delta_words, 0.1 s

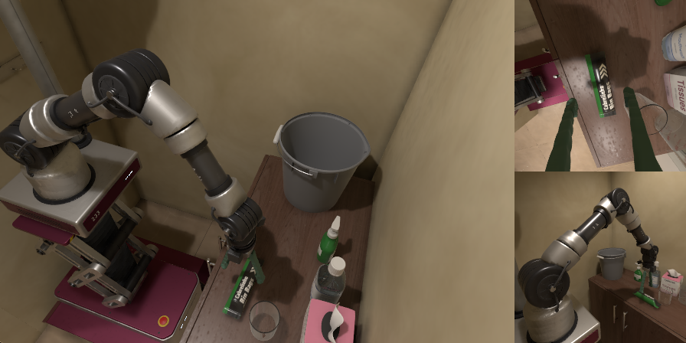R -19 845 385, 1 100 0, 92 -1 -39, 91. Camera 955, 2 75 66, 100 -3 0

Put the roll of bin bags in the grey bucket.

R right 3 down 22 near 1 tipaway 0 close 3
